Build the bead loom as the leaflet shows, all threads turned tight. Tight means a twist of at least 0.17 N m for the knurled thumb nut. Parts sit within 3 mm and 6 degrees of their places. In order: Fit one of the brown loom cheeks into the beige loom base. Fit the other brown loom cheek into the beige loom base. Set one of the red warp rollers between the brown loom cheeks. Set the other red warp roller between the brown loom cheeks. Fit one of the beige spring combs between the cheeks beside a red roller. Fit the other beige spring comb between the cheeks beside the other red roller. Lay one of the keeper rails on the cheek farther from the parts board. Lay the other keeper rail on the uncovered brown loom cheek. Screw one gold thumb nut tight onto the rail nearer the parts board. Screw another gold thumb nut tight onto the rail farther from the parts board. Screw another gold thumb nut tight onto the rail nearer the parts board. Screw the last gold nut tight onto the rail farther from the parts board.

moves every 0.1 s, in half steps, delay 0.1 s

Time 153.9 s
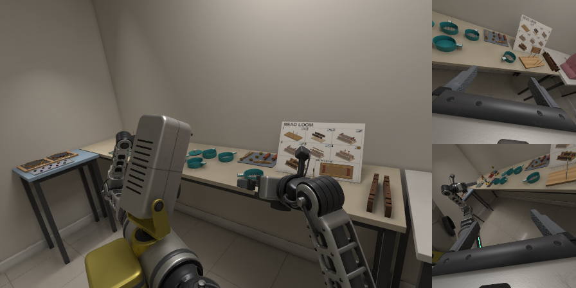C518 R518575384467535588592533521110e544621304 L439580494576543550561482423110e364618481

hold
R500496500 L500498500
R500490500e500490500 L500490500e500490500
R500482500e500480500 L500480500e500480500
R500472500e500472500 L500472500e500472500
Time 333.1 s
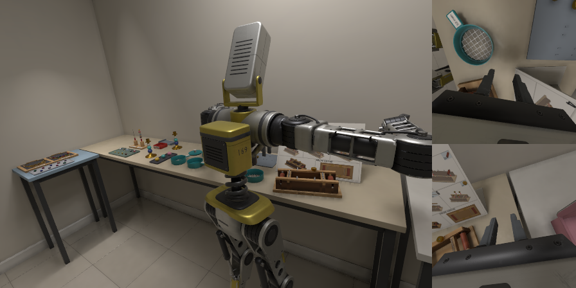C518 R661596455545570555578500437029e600554362 L553620550501600500562499578041e487557582

L495524615500424502500
L501526616500422500500
L501526616500422500500
L501526616502424500500
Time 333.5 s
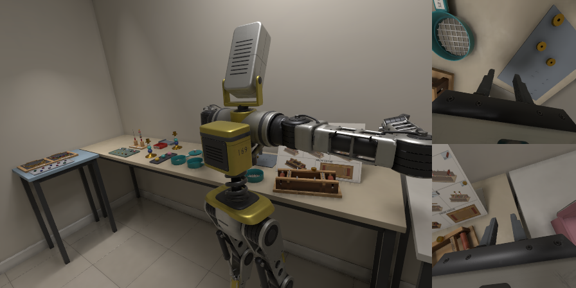C518 R661596455545570555578500437029e600554362 L552625571500600500516500599041e481559582

L503526617502424498500
L501524613500426498500e518508500
L500520590500440500500e522500500
L501514564502460500500e520502500
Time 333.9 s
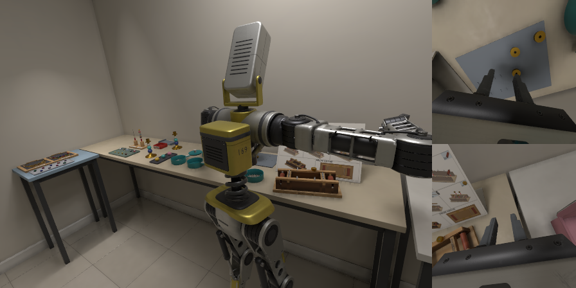C518 R661596455545570555578500437029e600554362 L551631599500600499454501589041e484561582

L504506531502480498500
hold
hold
hold
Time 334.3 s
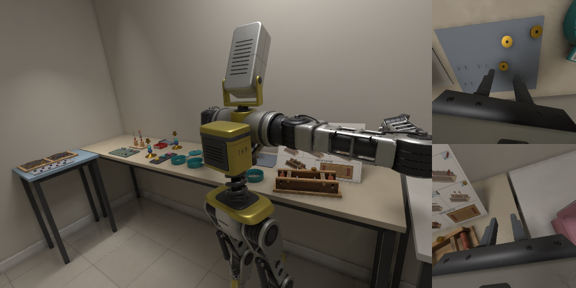C518 R661596455545570555578500437029e600554362 L552632605501600500442500582041e485561582

hold
hold
L500520498500500502500
L499542496
L499554496
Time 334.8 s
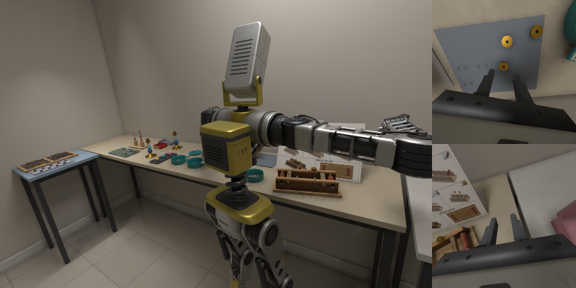C518 R661596455545570555578500437029e600554362 L552635605500600500443500582041e486563581

L498552498500498500500
L500540500
L500524500
L500512500
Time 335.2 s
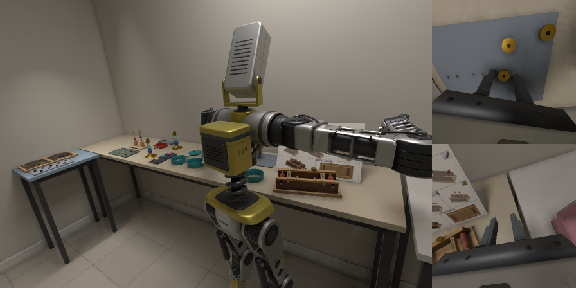C518 R661596455545570555578500437029e600554362 L551644604500600500442500581041e487567581

hold
hold
L500498500500500500460
hold
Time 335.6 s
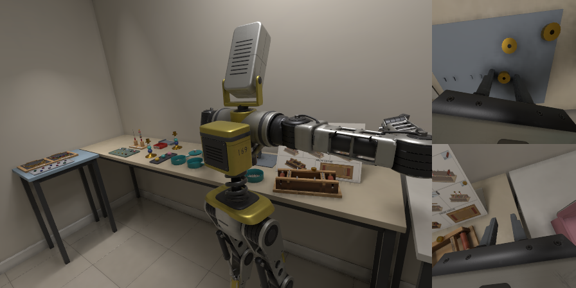C518 R661596455545570555578500437029e600554362 L552646604500600500442500581041e488567581

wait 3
L500500500
hold
hold
L500480500
L500456498
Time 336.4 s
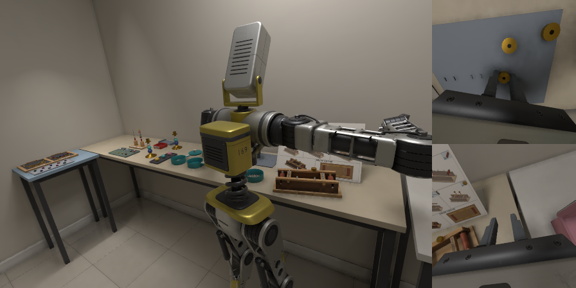C518 R661596455545570555578500437029e600554362 L552646604500600500442500581024e488567581

L504430493500498500500
L508418479500496500500
L517420455500488500500e491462504
L527432430498482500500
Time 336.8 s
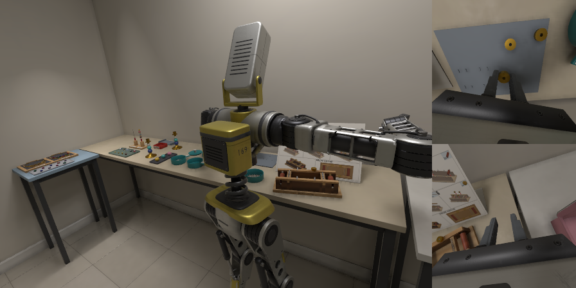C518 R661596455545570555578500437029e600554362 L552632602500600501441500580024e485562581

L532442413498478500500
L534448403500476500500
L537454399500474502500
L537464397498474502500
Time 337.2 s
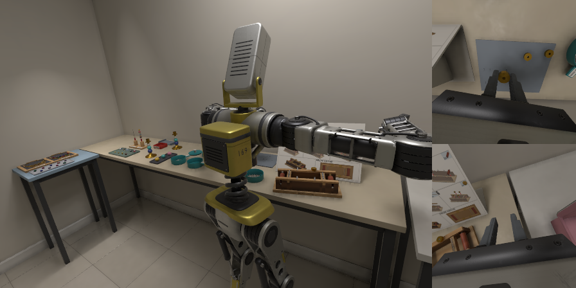C518 R661596455545570555578500437029e600555362 L560618582500600501427499569024e489556582

L538476395498474500500
L539488392500474500500e557494491
L541494390500474500500e570494486
L541498390498474500500e571500482
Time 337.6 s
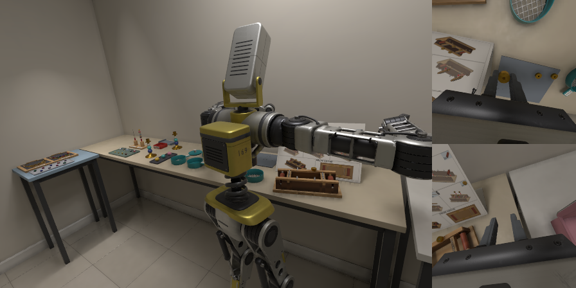C518 R661596455545570555578500437029e600554362 L567613562499600501417499555024e498555581

L539502390498474500500e574504476
L539500390500474500500e580500469
L541500390500474500500
L541500390498474498500
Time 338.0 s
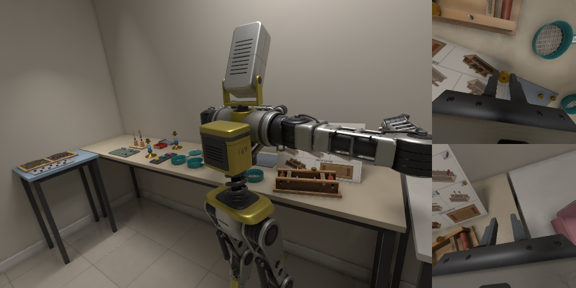C518 R661596455545570555578500437029e600554362 L577613535499600501407499536024e520555573

L539504390498474498500
L539506390500472500500
L541512392500474500500e578506430
L540520394500474500500e571510425
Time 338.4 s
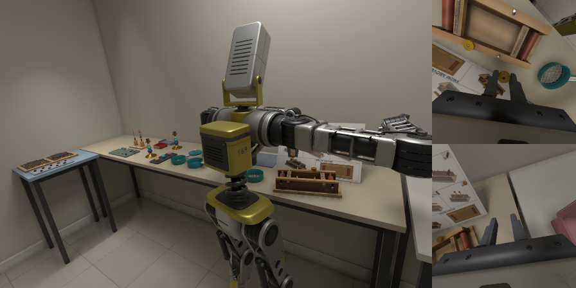C518 R661596455545570555578500437029e600554362 L586614511499600500401499517024e538557560

L538528393498474498500e563518421
L535532397498476498500e556522417
L529526418500480498500e541516431
L520518443500486500500e527508448
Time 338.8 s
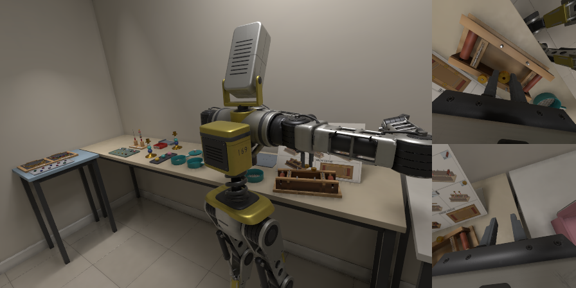C518 R661596455545570555578500437029e600554362 L594620488500600500400500498024e550561543

L511510474
L504502493
hold
hold
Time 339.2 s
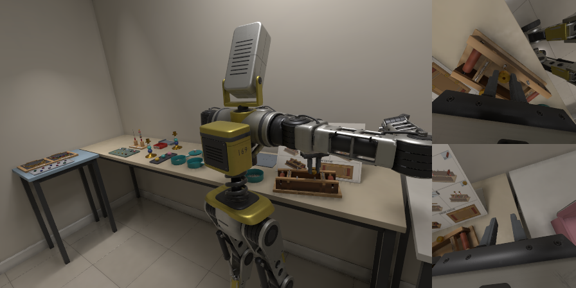C518 R661596455545570555578500437029e600554362 L596622483500600500400500494024e552561539

L502506490
L504514482
L501518486
L499520494
